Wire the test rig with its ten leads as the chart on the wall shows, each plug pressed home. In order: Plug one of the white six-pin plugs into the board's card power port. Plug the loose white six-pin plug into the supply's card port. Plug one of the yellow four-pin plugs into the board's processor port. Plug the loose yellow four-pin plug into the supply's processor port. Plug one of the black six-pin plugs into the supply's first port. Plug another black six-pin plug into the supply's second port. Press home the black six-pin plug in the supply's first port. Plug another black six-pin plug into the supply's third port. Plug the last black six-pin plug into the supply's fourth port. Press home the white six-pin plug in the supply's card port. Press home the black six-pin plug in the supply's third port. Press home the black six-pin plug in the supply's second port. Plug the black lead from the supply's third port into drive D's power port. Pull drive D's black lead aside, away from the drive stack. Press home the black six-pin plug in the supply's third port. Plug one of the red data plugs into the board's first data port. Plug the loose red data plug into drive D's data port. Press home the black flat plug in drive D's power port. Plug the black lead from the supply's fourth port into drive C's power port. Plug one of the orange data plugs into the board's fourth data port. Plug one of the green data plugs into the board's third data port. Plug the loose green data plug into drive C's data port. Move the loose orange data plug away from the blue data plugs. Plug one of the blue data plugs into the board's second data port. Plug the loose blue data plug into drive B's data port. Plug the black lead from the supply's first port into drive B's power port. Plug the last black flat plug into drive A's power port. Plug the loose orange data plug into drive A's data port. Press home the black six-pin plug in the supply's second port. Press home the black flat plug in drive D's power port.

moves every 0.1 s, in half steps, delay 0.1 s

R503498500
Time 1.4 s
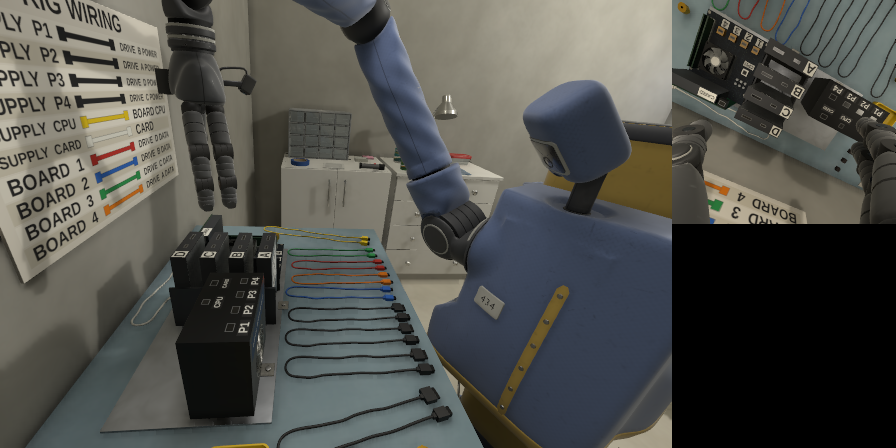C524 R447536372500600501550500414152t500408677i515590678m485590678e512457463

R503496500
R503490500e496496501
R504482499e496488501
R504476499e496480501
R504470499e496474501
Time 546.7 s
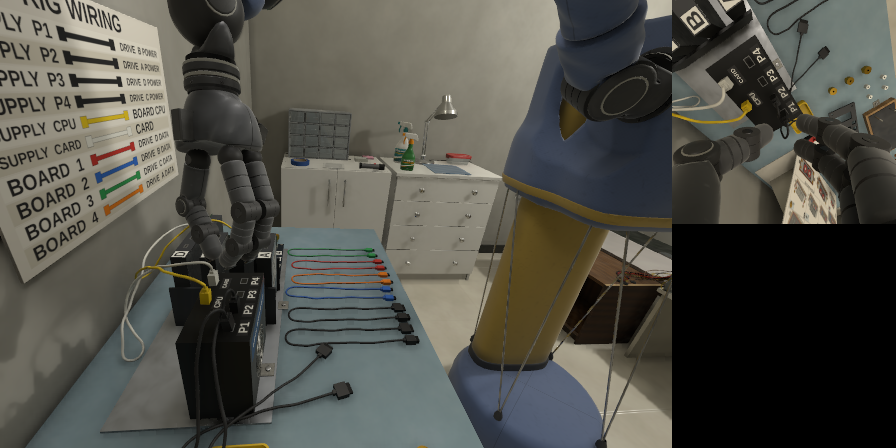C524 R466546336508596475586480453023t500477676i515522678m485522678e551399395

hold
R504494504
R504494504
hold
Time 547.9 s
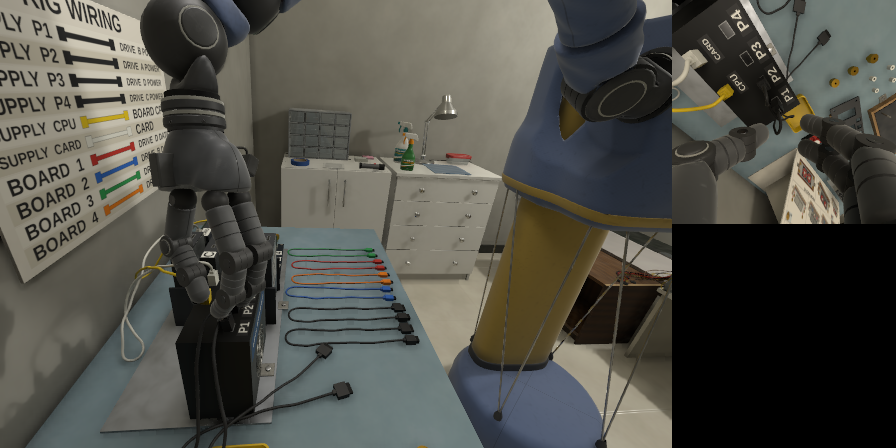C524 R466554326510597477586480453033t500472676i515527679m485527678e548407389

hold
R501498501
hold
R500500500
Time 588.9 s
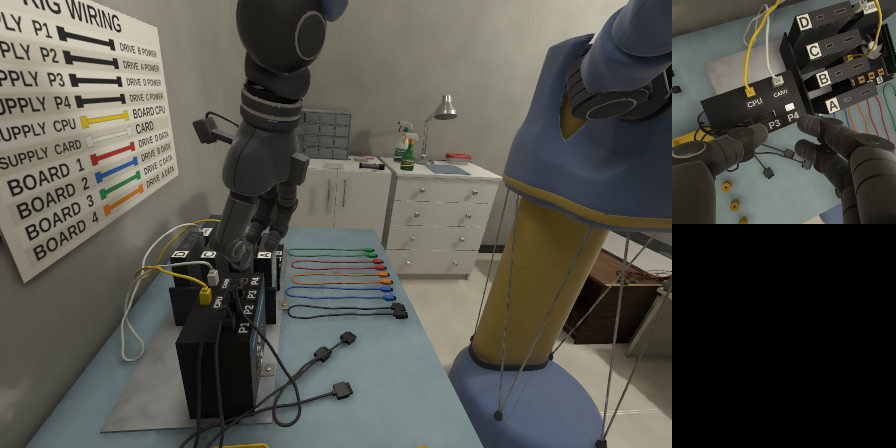C524 R471550346484596522535485593028t500472675i515523677m485523677e589416339

R486504497494536491500
R484506498496536496500
R484506496497538497500
R486508497497538497500e433510552
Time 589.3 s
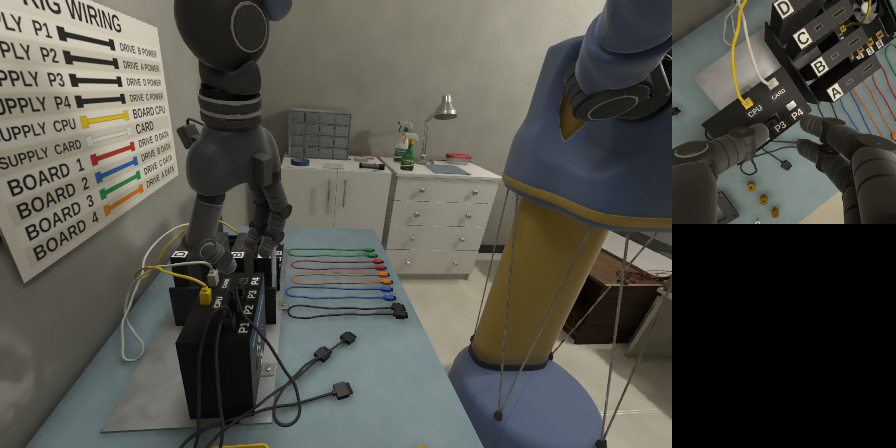C524 R468552345496598521557485581033t500472676i515527678m485527678e575414350

R486508497497534497500
R492502500497522500500
hold
hold
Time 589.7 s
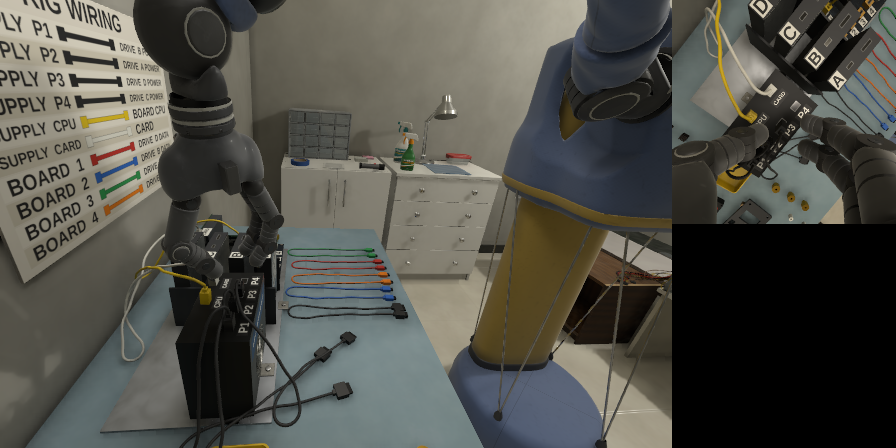C524 R465554345503598519575485565033t500471676i515527678m485527678e565413359

R504496501
hold
hold
R501498504
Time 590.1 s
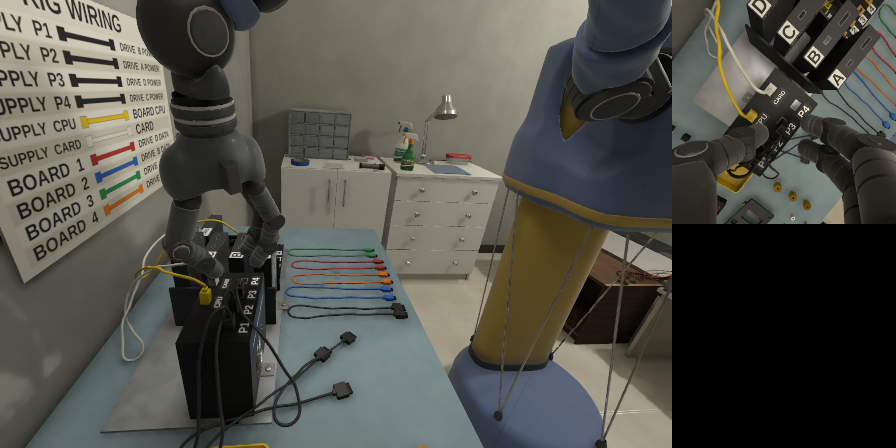C524 R465554344502598519575486565033t500471676i515527678m485527678e566413359

hold
R503496503
hold
hold
R504516501i500499500m500499500
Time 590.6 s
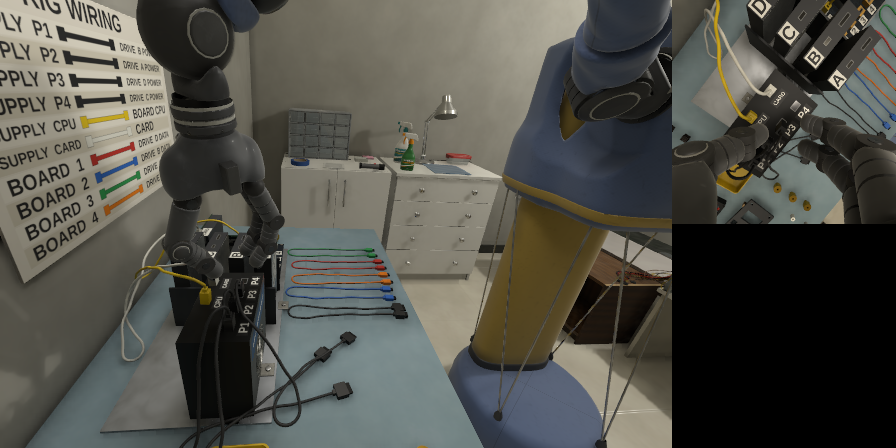C524 R465554345502598519575486565033t500471676i515527678m485527678e566413359

R506532500501500499500t500507498i500495498m500495498
R504534499t500503500i500497500m500497500
R503522500t500505499i500496499m500496499
R504508501t500513495i500489497m500489497
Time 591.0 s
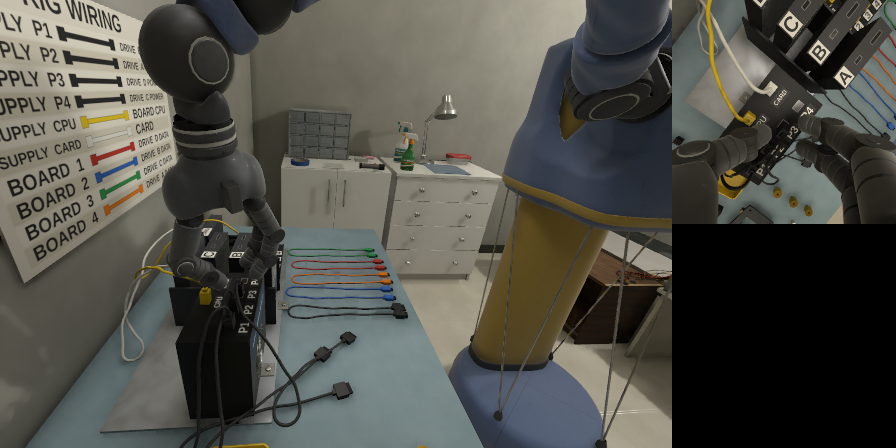C524 R465560344503598520575484565026t500475675i515524677m485524677e564417357

Rt500502500i500499500m500499500
R503496503t500508498i500494499m500494499
Rt500493503i500505502m500505502
hold
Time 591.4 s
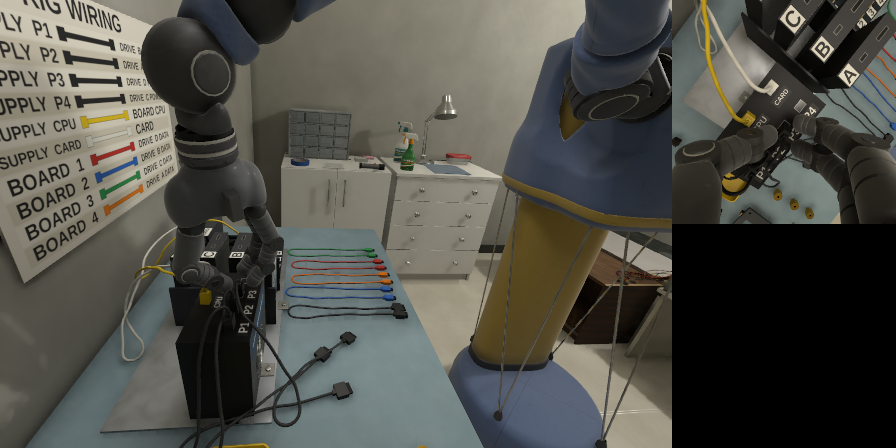C524 R466562344503598520575485565014t500482674i515519676m485519676e564418357

R500498503t500493503
Rm500502501
R501496504
R501496504
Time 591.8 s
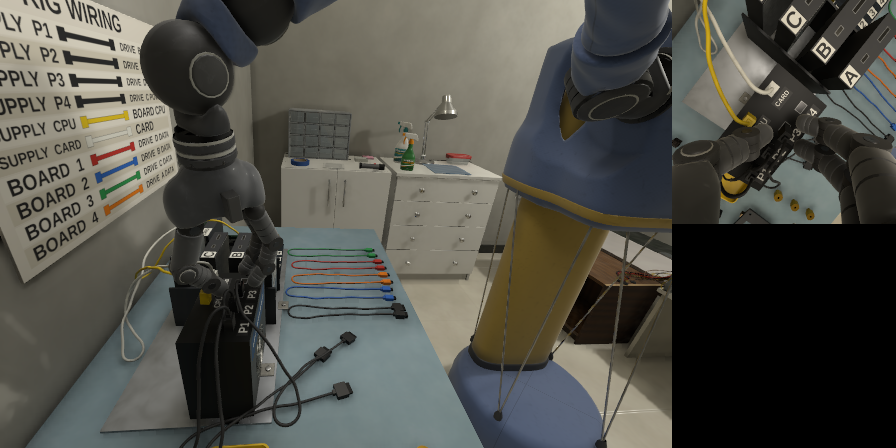C524 R465562344503598520575485565024t500476677i515522678m485522678e564418357

hold
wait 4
R504494501
hold
hold
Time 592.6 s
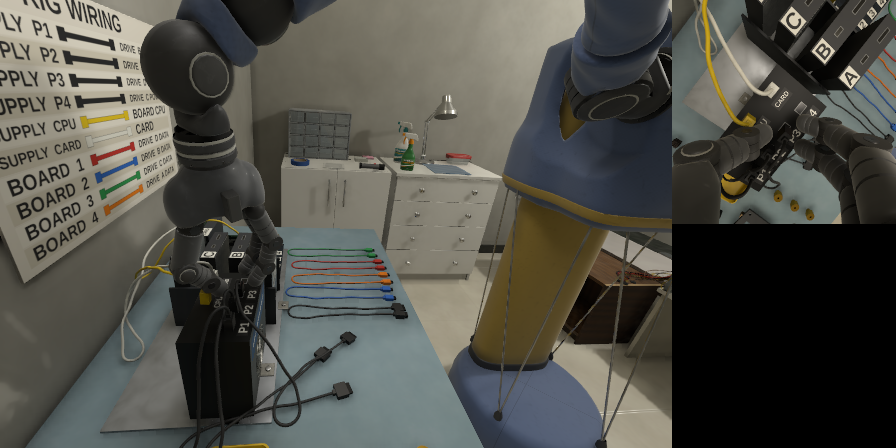C524 R465562345503598520575485565024t500476677i515523678m485523678e564418357

hold
Rt500506500i500496501m500495500
hold
Rt500506500i500495500m500495500
Rt500506500i500494500m500495500
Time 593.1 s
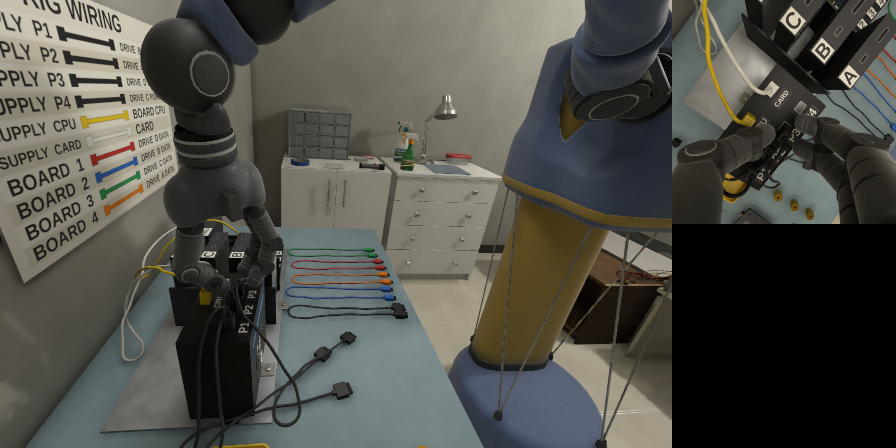C524 R465562344503598520575485565017t500480677i515520678m485520678e564418357

Rt500506500i500494500m500495500
Rt500506500i500494500m500495500
Rt500506500i500494500m500495500
Rt500500499i500494500m500495500
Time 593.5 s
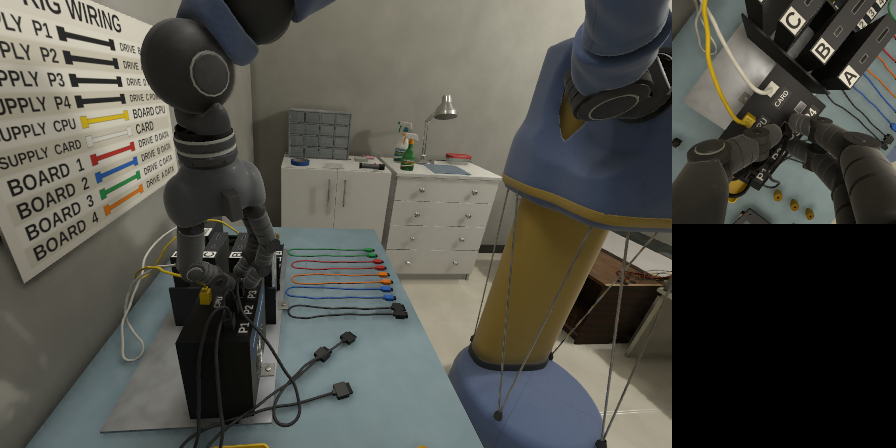C524 R465562344503598520575485565004t500487677i515514678m485514678e564418357

Rt500502499i500499499m500498499
Rt500506497i500497498m500496498
Rt500508498i500497498m500495498
hold
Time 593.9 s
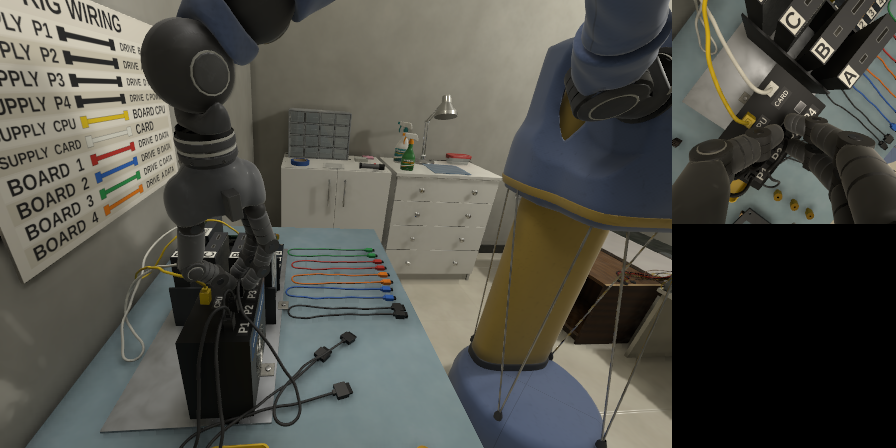C524 R465562344503598520575485565000t500489676i515509677m485512678e564418357

hold
R503498506
R500500508
R501500510
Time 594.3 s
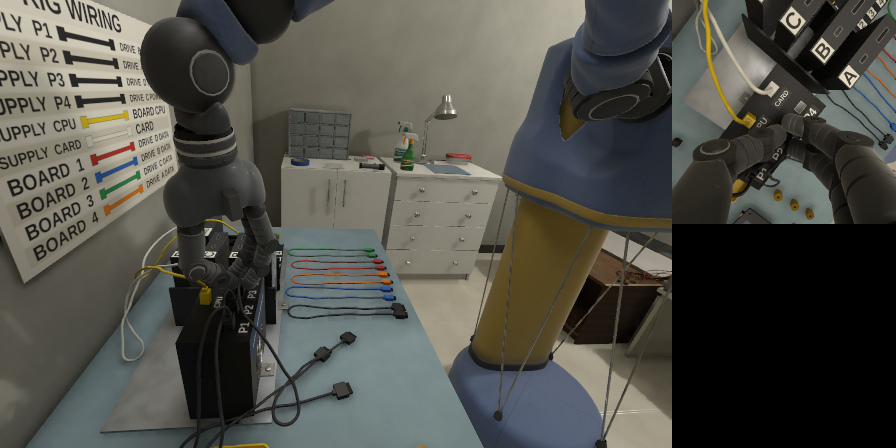C524 R465562345503598520575485565000t500491676i515507677m485513679e564418357

R500500511
R500502511
R501502510
R501504507
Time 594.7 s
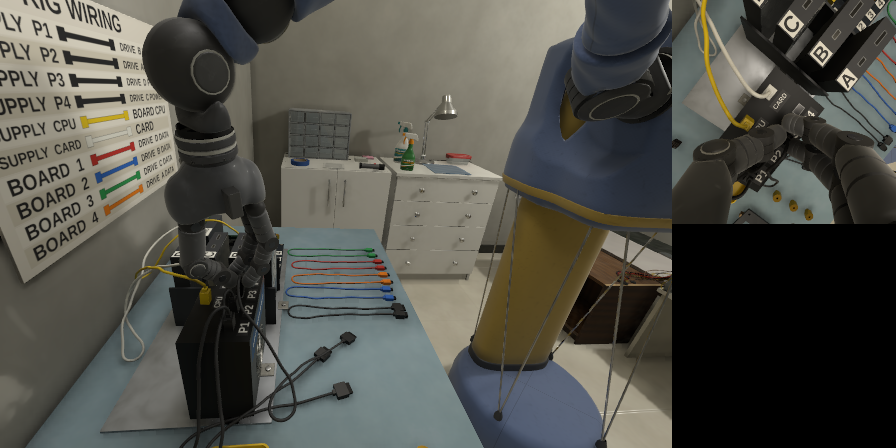C524 R465562345503598519575485565000t500491676i515507677m485513678e563418357

R501506504
R501510504
R500512506
R499514504
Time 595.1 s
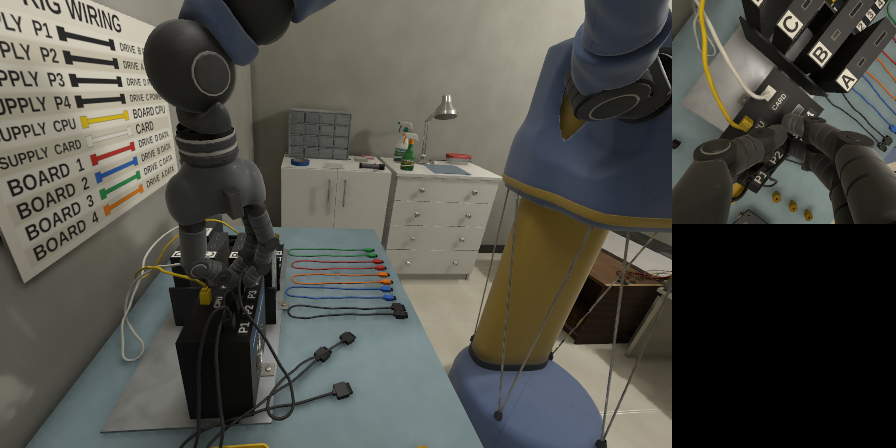C524 R465562346503598519575485565000t500492676i515507677m485514679e563418357

R499516504
hold
hold
hold
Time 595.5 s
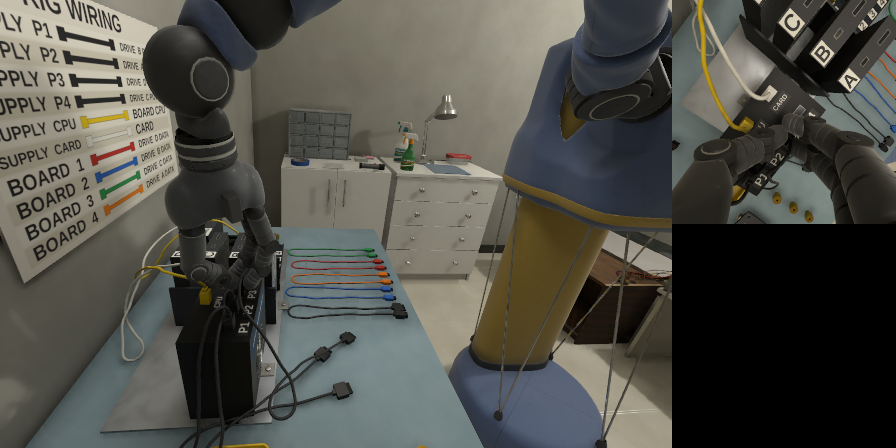C524 R465563346503598520575484565000t500493676i515507677m485515678e562420357

hold
Rt500505498i500498500m500491498
R500510506
R500512506t500506497i500497499m500490497
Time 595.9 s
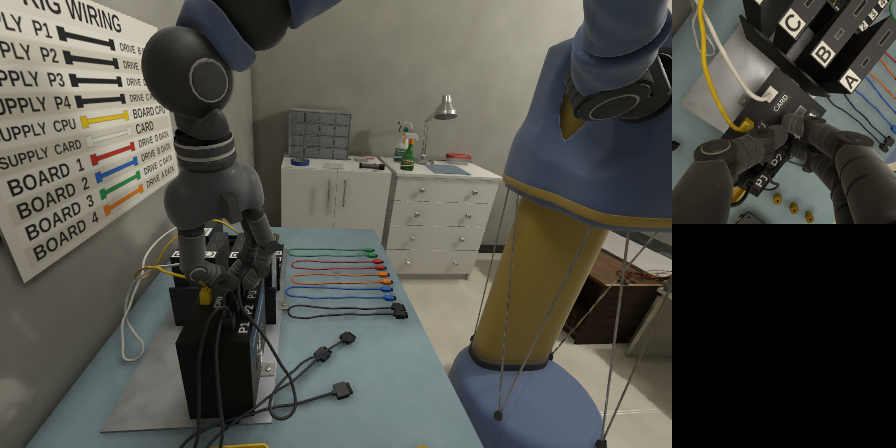C524 R465563346503598520575484565000t500492676i515507677m485514678e562419357

R501512507
Rt500508497i500496498m500489497
hold
R501512504t500510496i500496498m500488497
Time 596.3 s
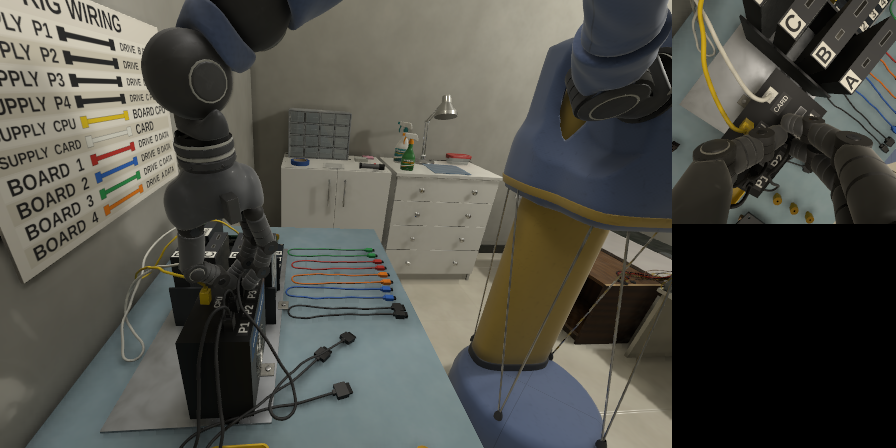C524 R464563346503598520575484565000t500492676i515505676m485514678e562420357

hold
R503510506t500511495i500495498m500487496
R503504506
R503498506t500512494i500494497m500485495
R503496506
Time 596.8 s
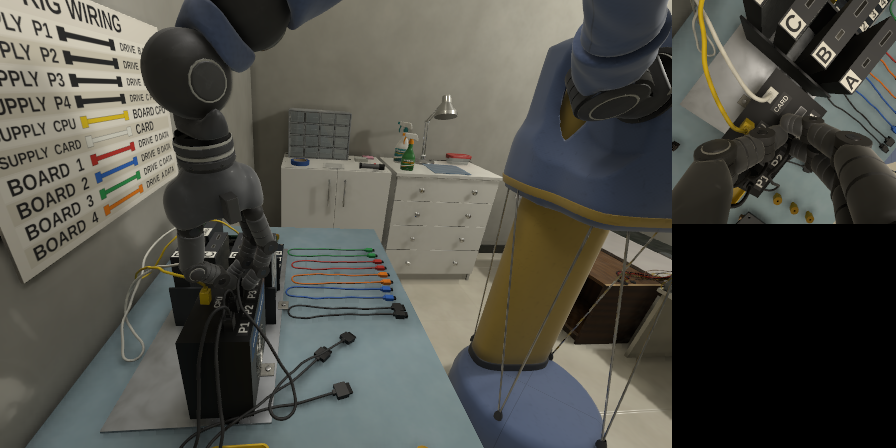C524 R464563346504598520575484565000t500493676i515505676m485514678e562420357

R503494506t500508496i500497499m500489497
R503494506t500504498i500501500m500492497
Rt500502499i500502501m500494498
hold
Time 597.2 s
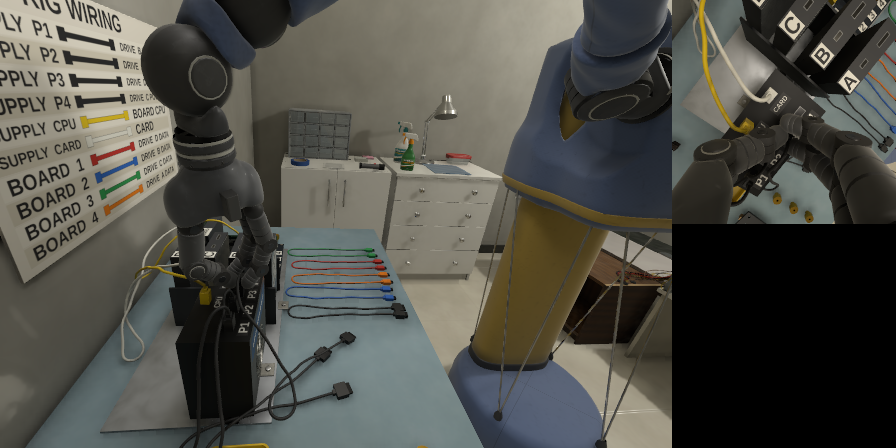C524 R464563346503598520575485565000t500493675i515505676m485513679e563419357

hold
Rt500501499i500501500m500496498
R503496503t500495500i500507501m500501499
R506490503t500487501i500513501m500507500
R506480503t500486501i500514501m500509500
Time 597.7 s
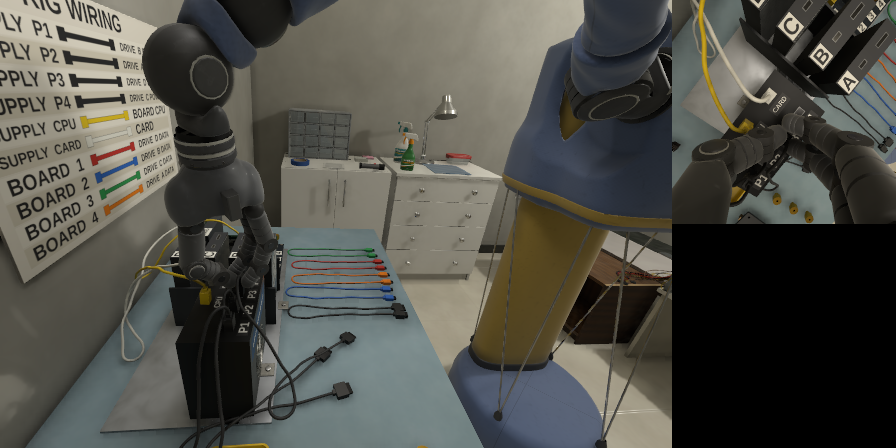C524 R465562346503598520575485565000t500491675i515508677m485513678e563418357

R504464501t500489501m500508500
R506446500
R507426502t500498500m500502500
R506420503
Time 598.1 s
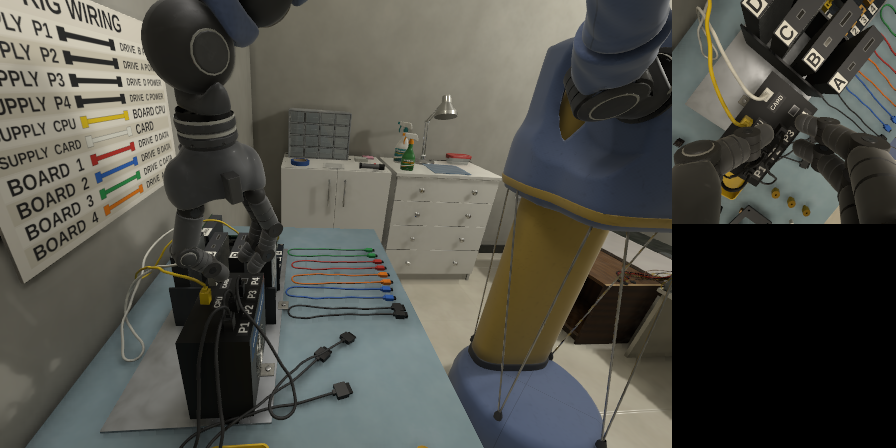C524 R465556346503598519575485565022t500477677i515522678m485521678e565414358

R504446501
R503480503
hold
hold
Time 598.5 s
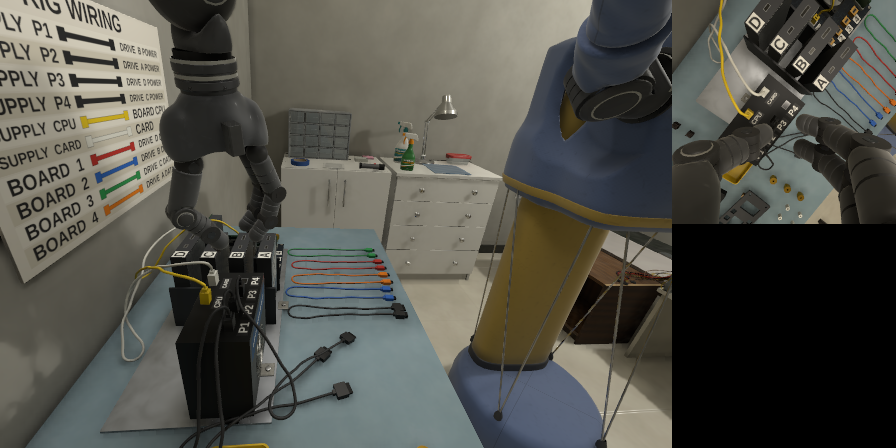C524 R466545346503598520575485565023t500476676i515522678m485522678e569408360

hold
hold
hold
R503494503
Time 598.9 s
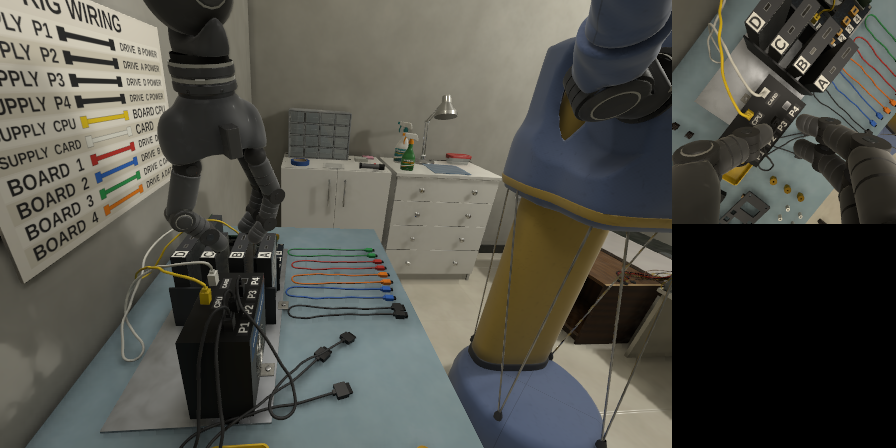C524 R466545346503598520575485565023t500476676i515522678m485522678e568408360

hold
hold
hold
Rt500497501i500503501m500503501
Rt500481506i500520505m500520505
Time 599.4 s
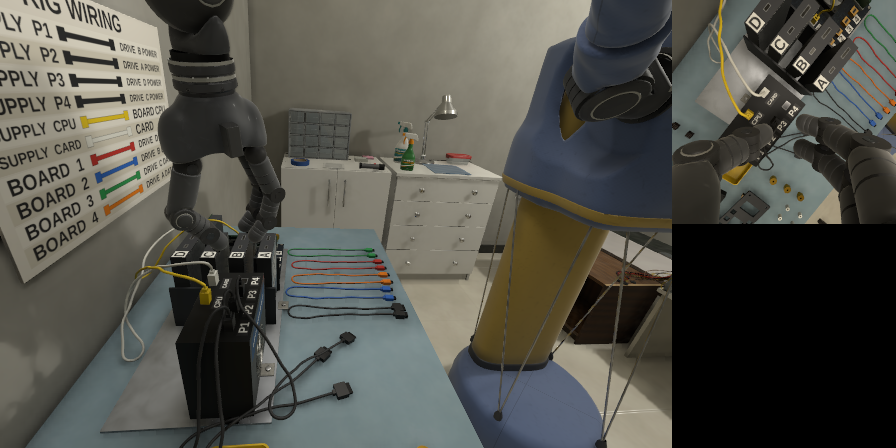C524 R466545346503598520575485565023t500476676i515522678m485522678e568408360

Rt500456507i500541506m500541506
Rt500445501i500557500m500558500
Rt500455495i500544496m500544496
Rt500474494i500529494m500528494
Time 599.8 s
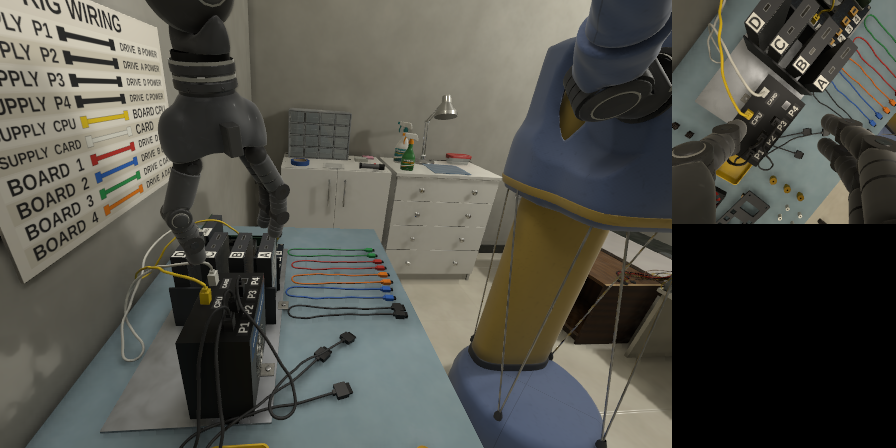C524 R466545346503598520575485565105t500435684i515562684m485562684e569408360

Rt500486495m500512496
hold
Rt500498498
R524508510499494501500t500509500i500492500m500492500
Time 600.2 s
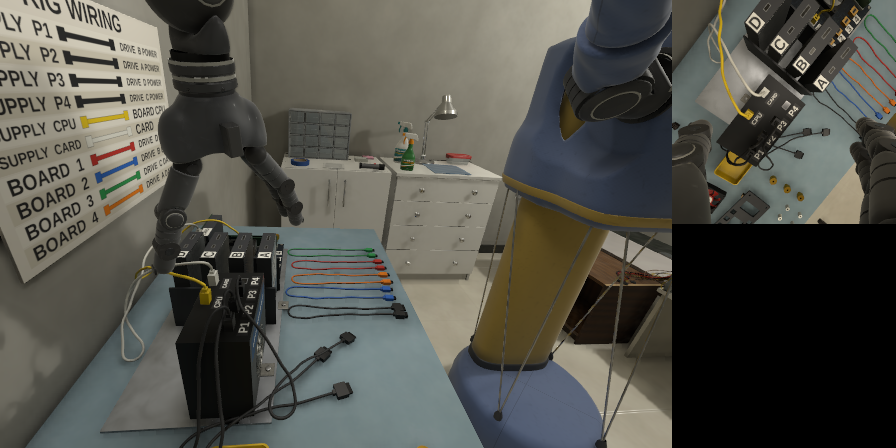C524 R466545346503598520575485565152t500407677i515590679m485590678e568408360

R558530525497484503500t500513500i500488499m500488500e531500469
R583542534496478501500t500512500m500489500
R591546536496474501500t500509499i500491499m500490499
R590548538496474501500t500507500i500489500m500490500
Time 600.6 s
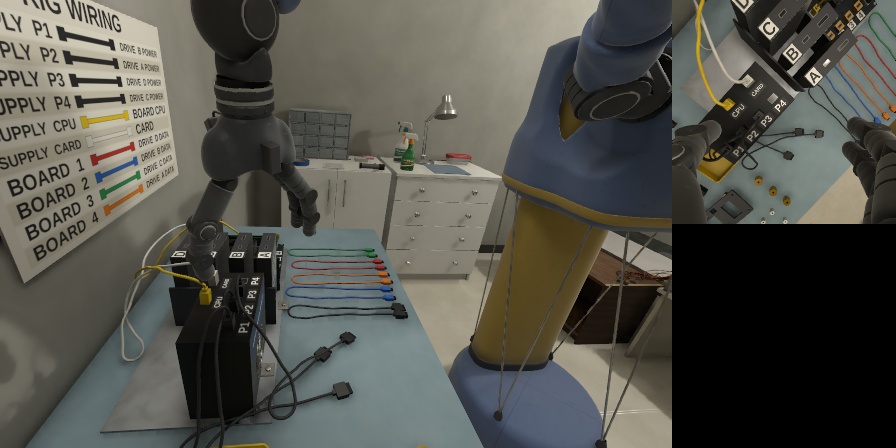C524 R476551350500598518568487572136t500420677i515579678m485578679e577406355

R587550538496476501500t500506500i500488500m500489500
R586550539494476500500t500506500i500488500m500489500e533512468
R587550538496476499500t500507500i500488500m500489500e527514473
R589548539496476499500t500507500i500488500m500489500e526518472
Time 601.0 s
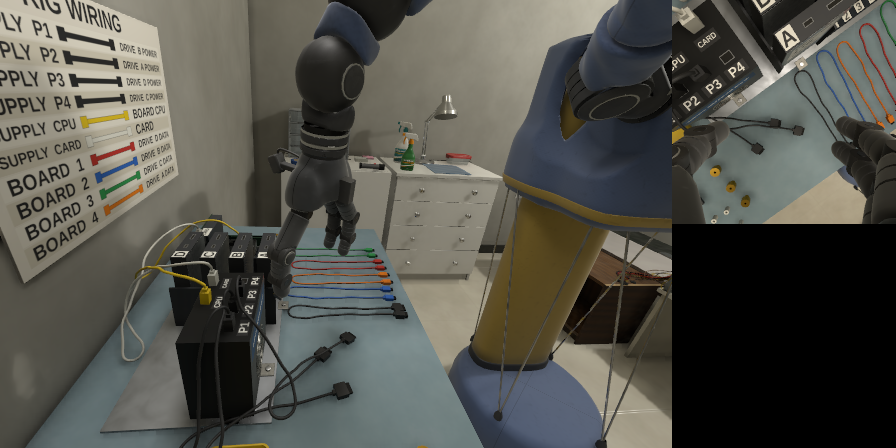C524 R495563358496599514553491584114t500428677i515565678m485565678e589407345

R589548536494474500500t500508500i500488500m500489500e524520471
R587548538494474500500t500509500i500488499m500489500e517522472
R587548538496476499500t500509500i500488494m500488495e512526475
R587550538496476499500t500509500i500488488m500488490e507528479
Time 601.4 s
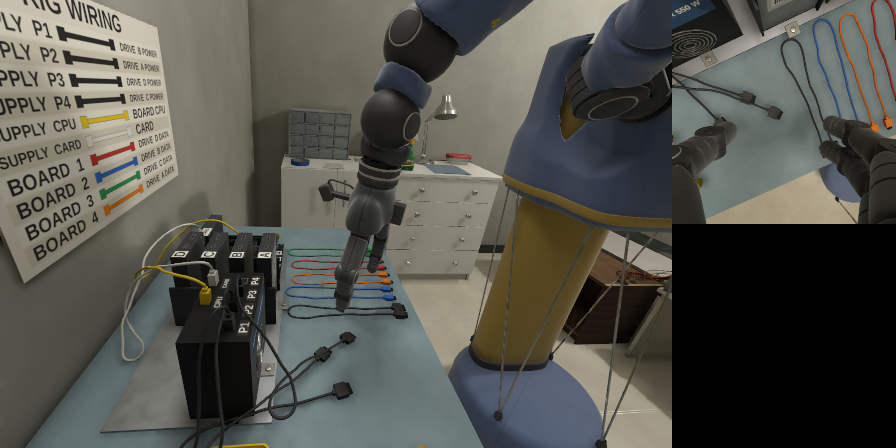C524 R513574366493599509536494593090t500438677i515550678m485552678e596409339

R587550538496476499500t500509500i500487484m500487483e503530480
R589548536496476499500t500509499i500489489m500489487e499530482
R589548536494476497500t500511491i500490494m500490492
R587550538494474497500t500512486i500492498m500491498
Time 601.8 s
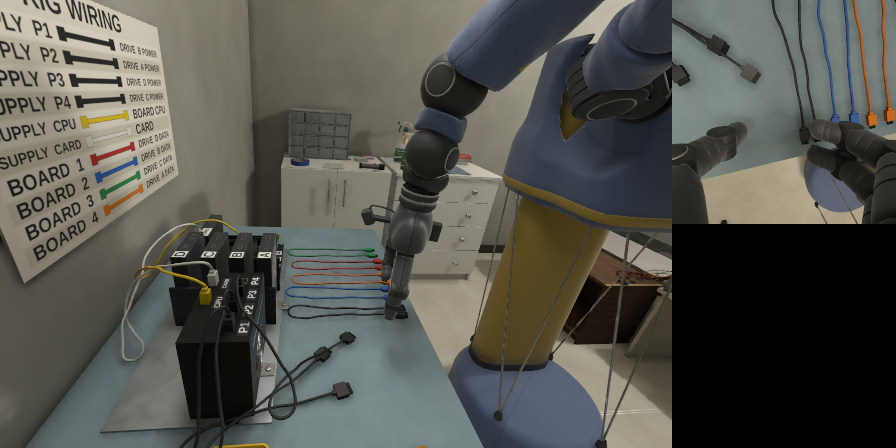C524 R532585373493600504518497598062t500449677i515533662m485534662e599414335

R586550539497474497500t500512484i500494499m500494499
R569538531497482497500t500511490m500496500e482534490
R534516515499492499500t500508495
R508500506499498499500t500506499
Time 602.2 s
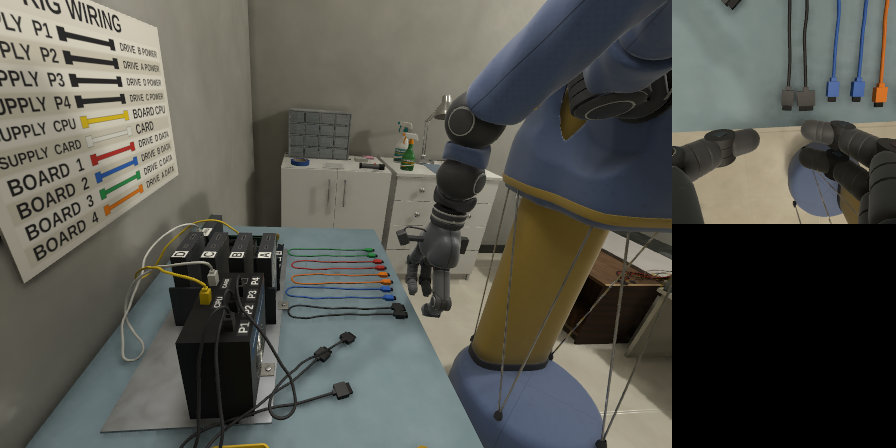C524 R549596380494600501500499600037t500466660i515525660m485526660e597422331

Rt500505500
Rt500498501i500498500m500498500
R501512501497502500500t500502500i500499500m500499500
R506538503492502500500t500507497i500496498m500496498
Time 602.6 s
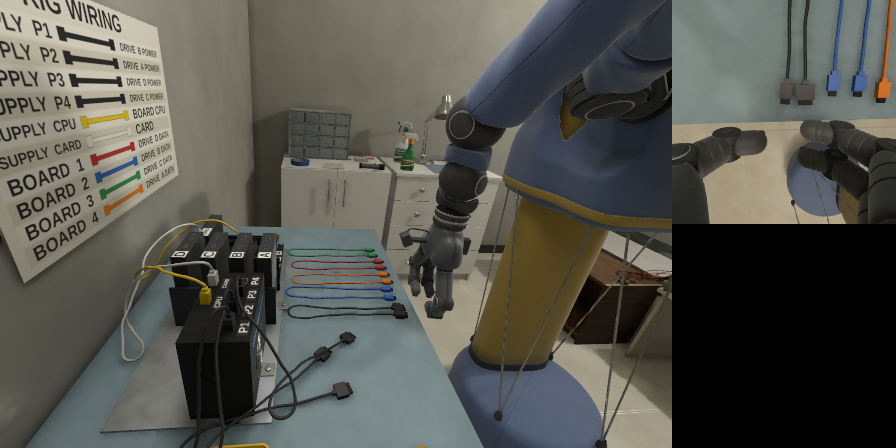C524 R550596381495600500499500600030t500471659i515524660m485524660e596421331

R503546506490502498500t500503500i500499500m500499500
R493534504t500505498i500495498m500495498
R482514504t500500501i500501501m500501501
R473502501499500501500t500500501
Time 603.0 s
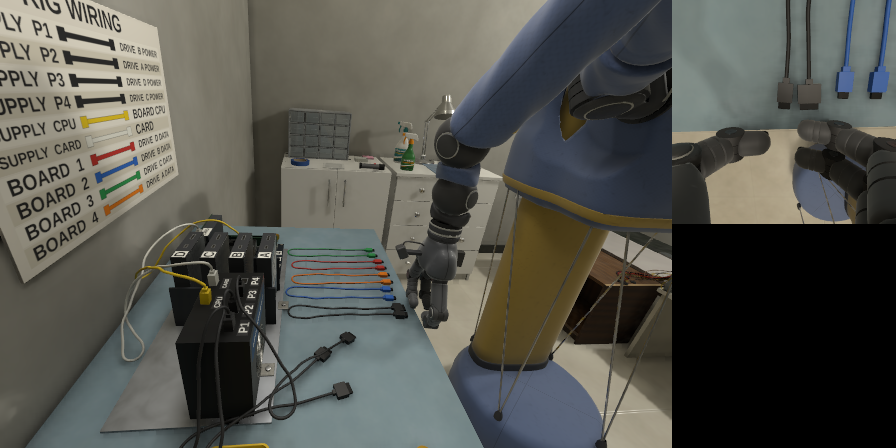C524 R550605381496600495501505600024t500476658i515522659m485522659e588429332

R470496501e474506511
R469496502e476504512
R466498502e479508510
R466498502e480510508
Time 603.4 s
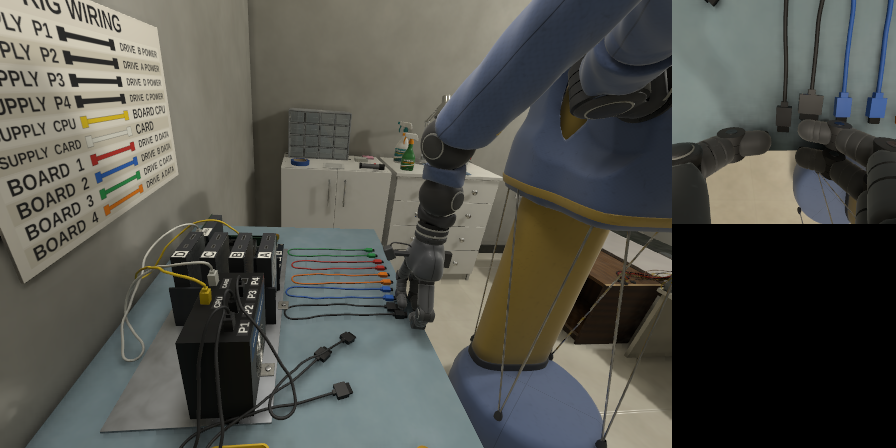C524 R543605381495600495501505600024t500476658i515523660m485523660e583429334

R470496501
R477496503
R486498503
hold
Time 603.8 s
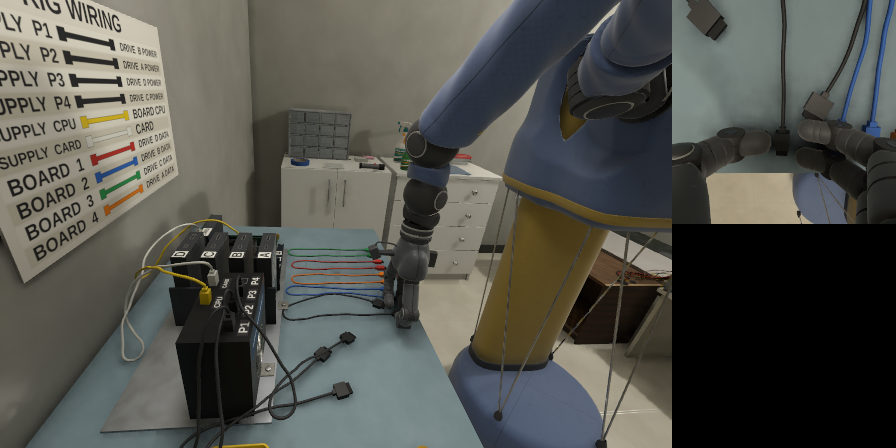C524 R537605381495600495501505600024t500476658i515523660m485523660e580430336

hold
R501496501
hold
hold
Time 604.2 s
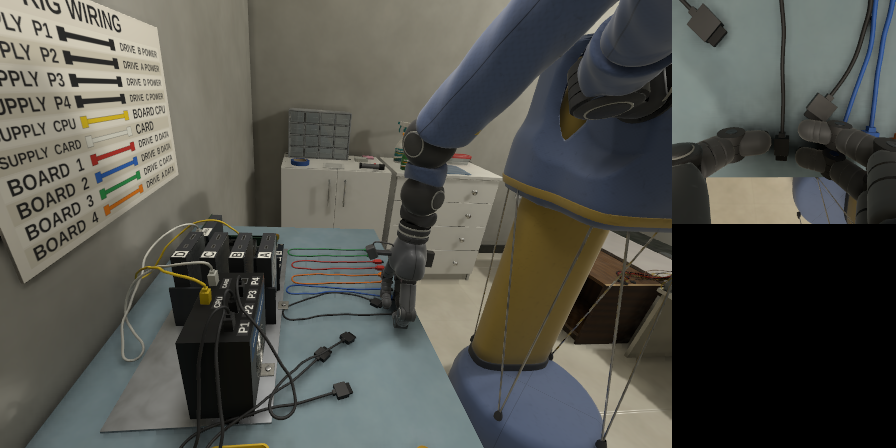C524 R536605381495600495501505600024t500476658i515523660m485523660e580430336

R501498501
R500500500
hold
R500498503
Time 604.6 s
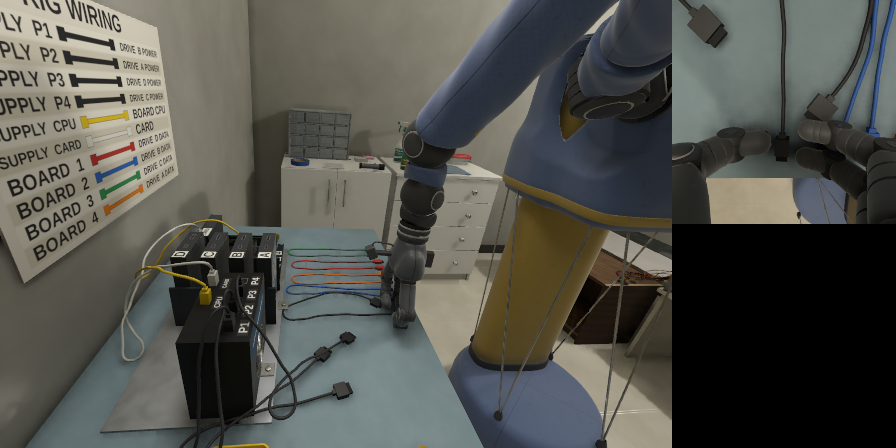C524 R535606381495600495501505600024t500476658i515523660m485523660e580430336

hold
hold
hold
R500496503i500501500
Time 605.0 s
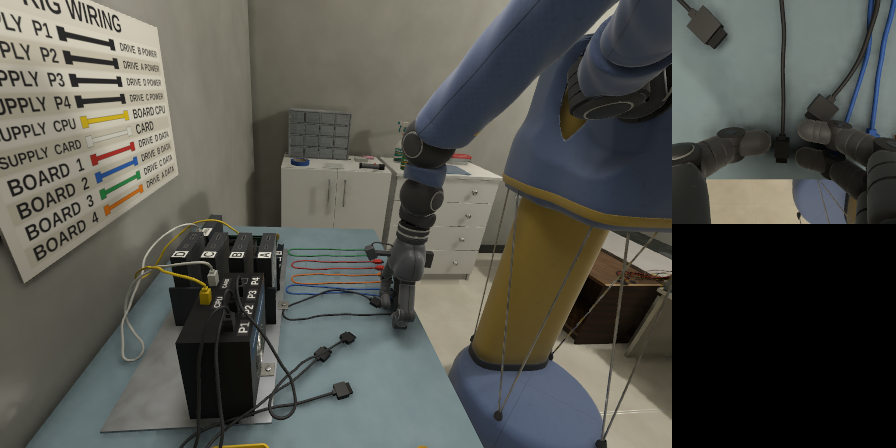C524 R535606381495600495501505600024t500476658i515523660m485523660e580431336

R499496501
R496498501
Ri500501501
hold
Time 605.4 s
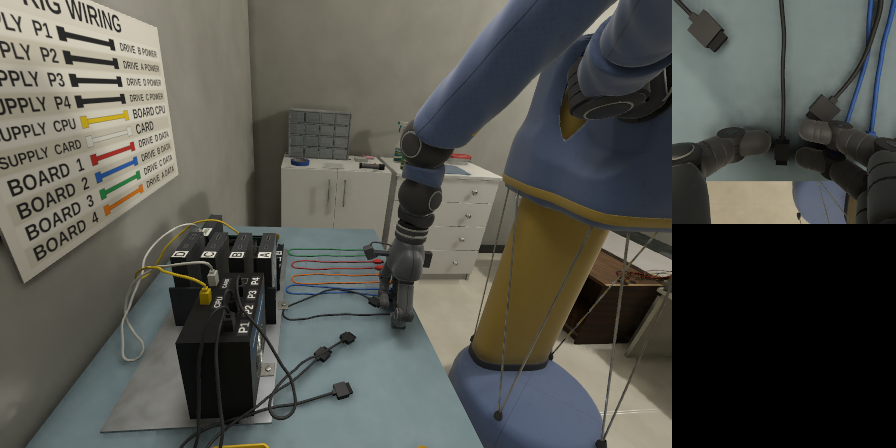C524 R534606381495600495501505600025t500476659i515523660m485523660e580431336

R500498503
hold
hold
R501498501
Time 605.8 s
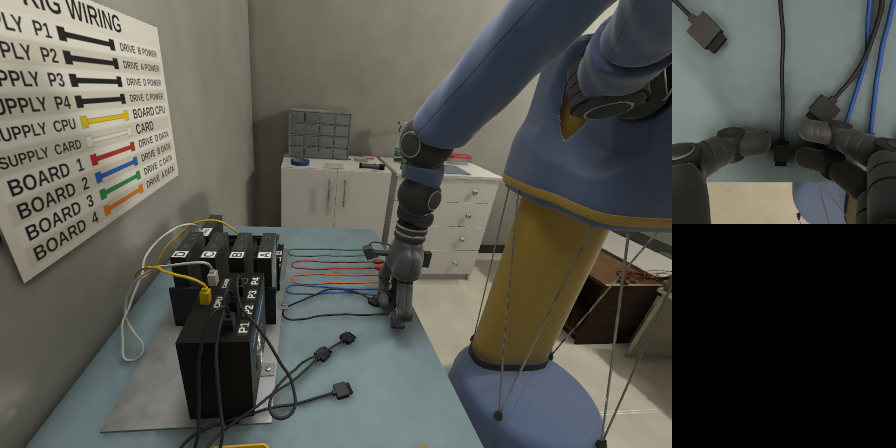C524 R534606381495600495501505600025t500476659i515523660m485523660e580431336

R501500501
R501502501
R501502501
R501502501
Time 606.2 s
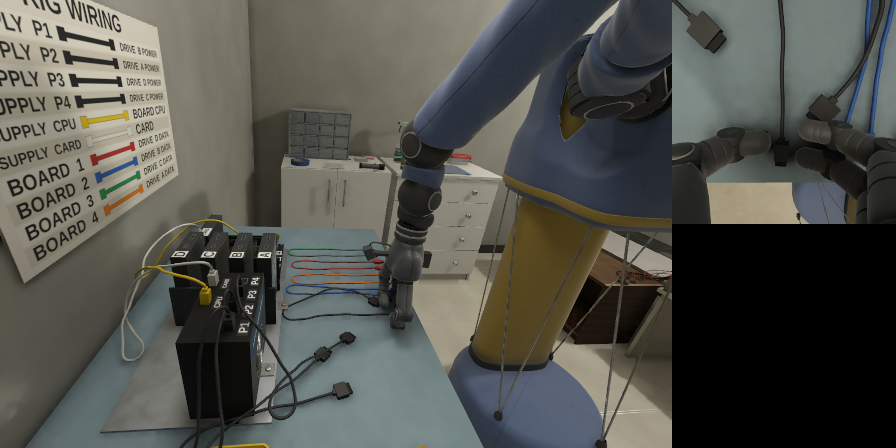C524 R534606381495600495501505600025t500476659i515523660m485523660e580431336

hold
hold
Rt500505500i500496500m500496500
Ri500495500
Rm500496500
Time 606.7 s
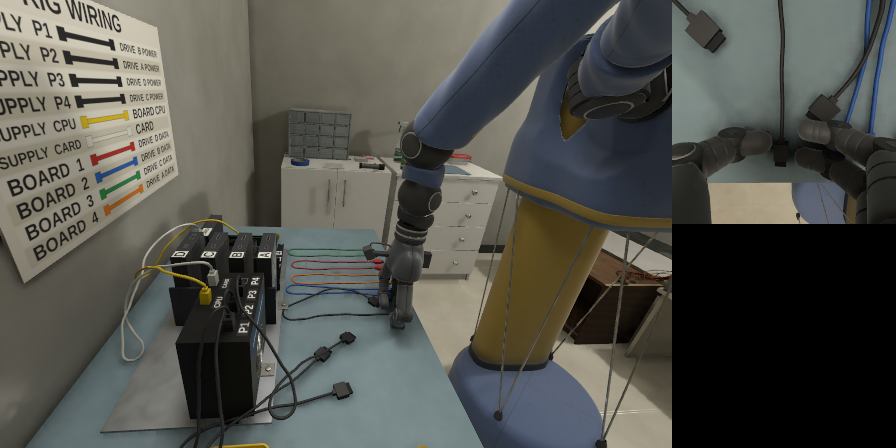C524 R534606381495600496501504600021t500478659i515521660m485521660e580431336

Rt500503500i500495500m500496500
Rt500503500i500495500m500496500
Rt500503500i500495500m500496501
Rt500498500i500495500m500496501
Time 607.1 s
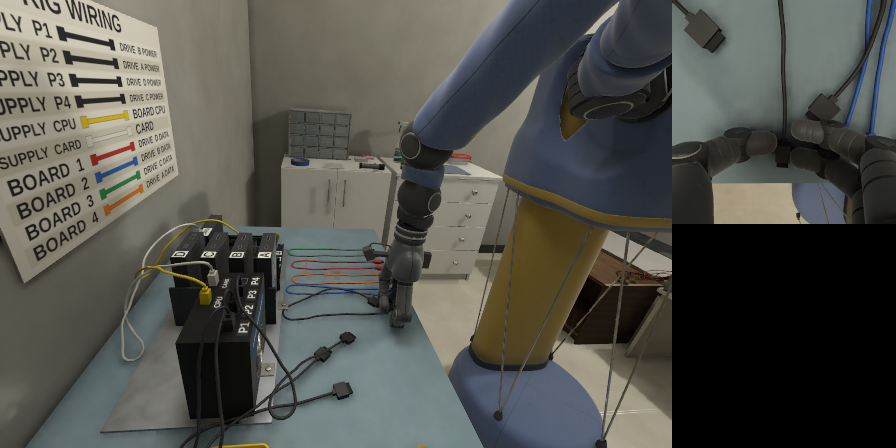C524 R534606381495600495501505600012t500482659i515515660m485517659e580431336

Rt500498500i500495500m500502501
Ri500495500
Ri500495500
Rt500504498i500499499m500498500
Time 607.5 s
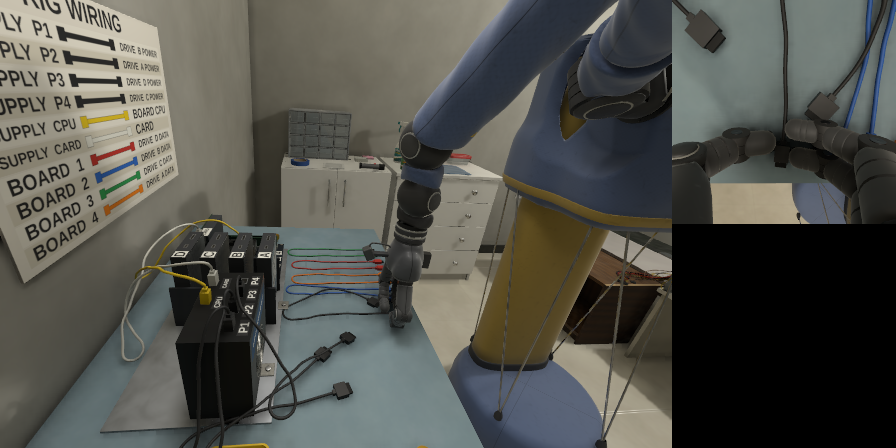C524 R534606381495600495501505600010t500480659i515510660m485516659e579431336

Rt500510496i500495497m500493498
Rt500514492i500492494m500489495
Rt500513493i500491495m500488495
Rt500513493
